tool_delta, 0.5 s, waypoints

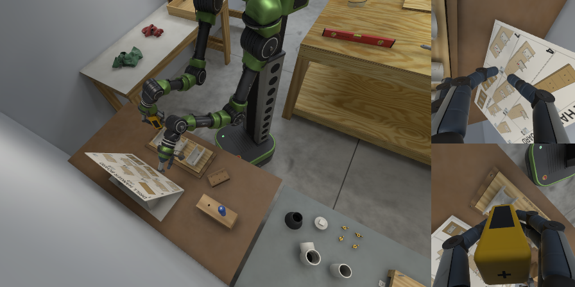R -428 878 677, 1 100 -1, 98 -1 21, 35, tips 0 -26 144, 12 26 146, -12 27 146. L -343 876 398, -33 91 -26, -29 -36 -88, 52, tips 0 16 146, 12 -16 147, -12 -90 139. Base. Camera 1907, -10 86 51, 99 11 0

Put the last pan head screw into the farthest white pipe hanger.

R501500510500501500485t500532487i500471489m500472490 L500500500500500500499t500500500i500500500m500500501 B500500500
